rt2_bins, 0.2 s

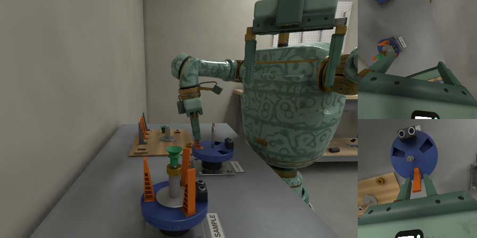R 505 42 119, -15 8 -99, 42 91 1, 32. L 526 354 312, 0 0 -100, -48 88 0, 110. Base. Camera 854 599 330, -44 -86 -24, -89 46 0

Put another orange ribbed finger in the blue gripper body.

0 128 128 130 128 128 128 182 128 128 128 128 128 128 0 128 128 128
